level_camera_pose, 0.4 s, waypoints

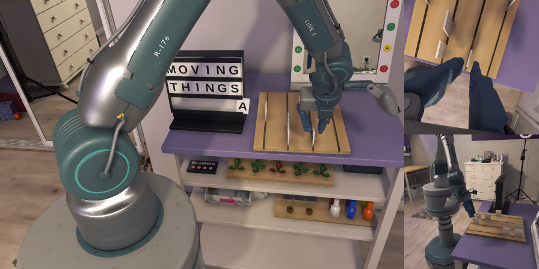R 266 554 756, 7 93 36, 98 0 -19, 18. Camera 638, -6 58 81, 99 11 0
R566638439507593536598500481018

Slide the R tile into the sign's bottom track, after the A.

R565649439506593535598501481018
